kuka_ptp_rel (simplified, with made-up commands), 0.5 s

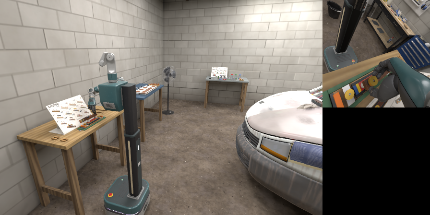R joints 85 59 -102 92 125 -76 -99, 453 -214 115, 0 1 -100, -54 84 1, 30, tips 15 25 124, 24 69 125, 6 69 125, -10 40 66, -22 39 60. Torso joints 782. Base. Camera -759 1225 768, 29 -90 -33, -95 -30 0

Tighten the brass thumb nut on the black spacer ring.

PTP_REL {A1 2.63, A2 -11.00, A3 -4.01, A4 -4.03, A5 -7.73, A6 -17.55, A7 -30.17}
GRIP(29.8)
SET_torso({t1 1.7})
